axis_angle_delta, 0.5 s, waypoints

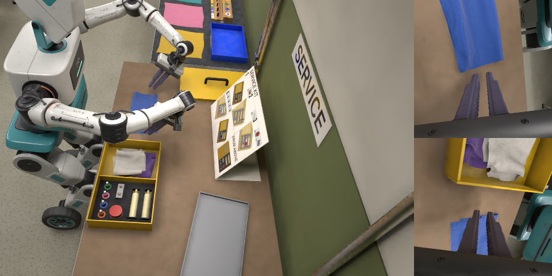R 424 -142 56, -56 10 -83, -83 -5 55, 14. L 428 146 51, -53 -3 -85, -85 5 53, 14. Base. Camera 494 -1046 1131, 13 63 -77, 99 -4 13

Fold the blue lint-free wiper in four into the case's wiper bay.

right position: -1.6 0.1 5.3; rotation: -0.19 -0.94 0.30 18.1; gripper: 2.9
left position: -0.5 0.9 5.0; rotation: 0.17 -0.89 0.42 16.8; gripper: 2.5
base: 0.0 0.0 0.0
